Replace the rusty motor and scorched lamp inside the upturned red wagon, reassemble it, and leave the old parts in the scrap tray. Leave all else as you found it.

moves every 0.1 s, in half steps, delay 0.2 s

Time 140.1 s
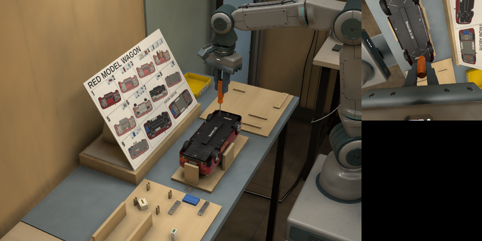C535 R528697571500600500432500574017e609625536

R480500478498614501500
R480500478498614501500
R481500479498614501500
R481498479500614500500
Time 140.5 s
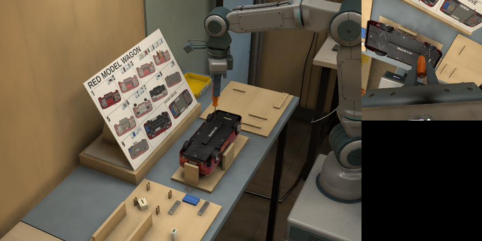C535 R524697566500600500519500598017e605626535

R481498479500614500500
R479500481498614501500e481504487
R479500481498614501500
R480500478498614501500
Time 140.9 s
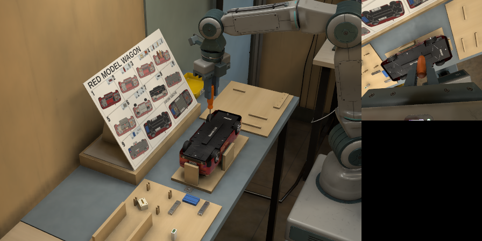C535 R519697562500600500586500551017e602626533

R479500481498614501500
R479500481498614501500
R481500479498614501500
R481500479498614501500
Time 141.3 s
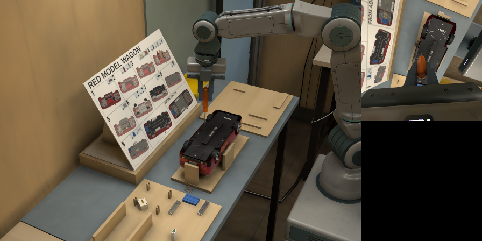C535 R515697558500600500596500471017e599627531

R482500481499612498500
R486502486499600498500
R488506489500584500500
R493504495498550501500
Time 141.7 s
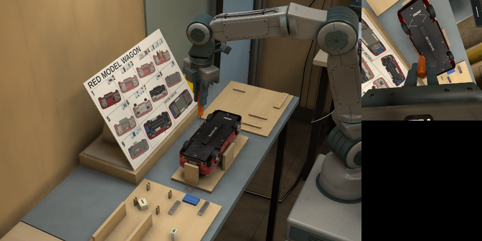C535 R511698554500600500546500411017e595628528

R497502497500518500500
R501500502
R501500502500500500500
hold
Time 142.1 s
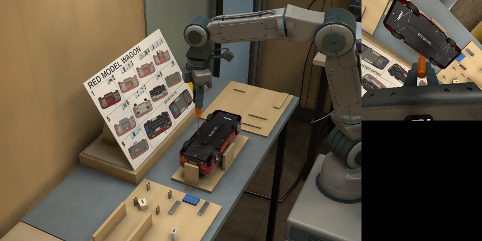C535 R510698553500600500526500403017e594629528

R501500502
R503502503
hold
R501502502
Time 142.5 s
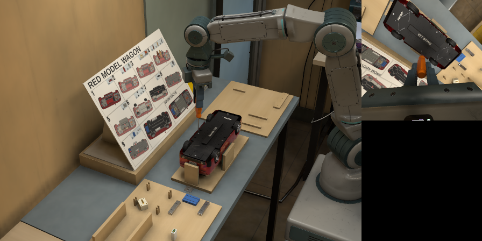C535 R511698553500600500526500403017e594629528

R500504500
R500506500
R500506500
R500506500
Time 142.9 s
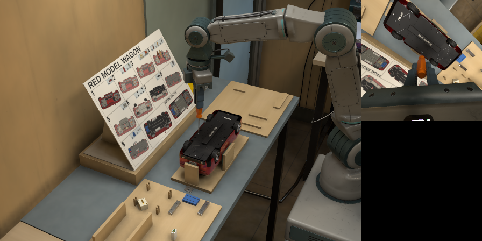C535 R511699553500600500526500403017e594629528

R500504500
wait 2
R500504500
R500504500500492500500
R499504498500452500500
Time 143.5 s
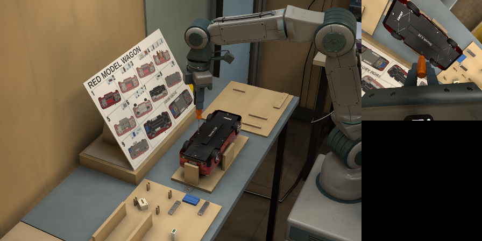C535 R511700553500600500526500403017e594629528

R499504498502406499500
R500504497502382499500
R502504499500376500500
R502504499500376500500
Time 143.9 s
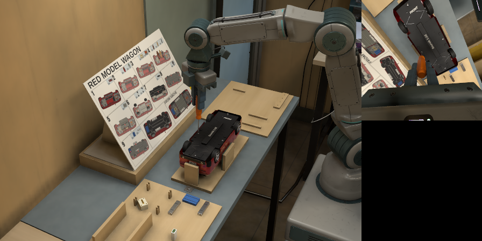C535 R510700553500600500565500424017e594629528

R502504499500376500500
R502504499502376499500
R502504499502374499500
R503504500502374499500
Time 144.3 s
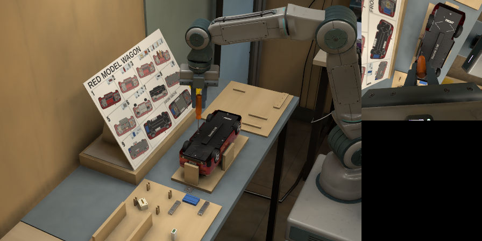C535 R511700553500600500600500503017e595628531

R503504500500376500500
R503504500502376499500e500500500
R503504500502376499500
R501504502503376497500
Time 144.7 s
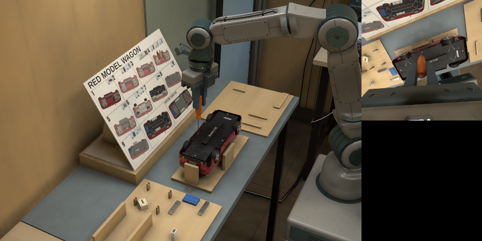C535 R511700553499600500550501587017e597628532

R501504502500376497500
R501504502502376499500
R501506502502376499500
R500506503502376499500
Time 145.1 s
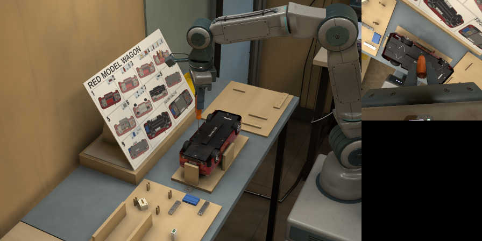C535 R511700553499600500474500597017e597628533

R498506501503376497500
R498506501503376497500
R498504501502374499500
R498504501502374499500
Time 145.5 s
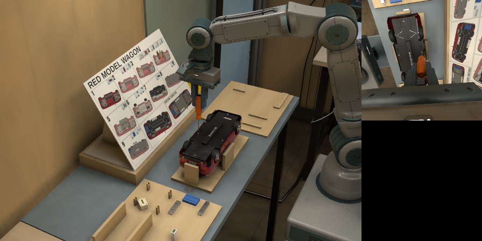C535 R511700554500600500405500530017e597628535

R498504501502376499500
R500504500502376499500
R500504500502384499500
R500498500500426500500
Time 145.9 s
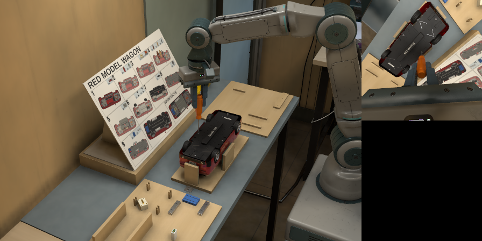C535 R511700554500600500417500444017e596628536

R500492500500480500500
R500492500500544500500
R502494499500594500500
R501498502500616500500
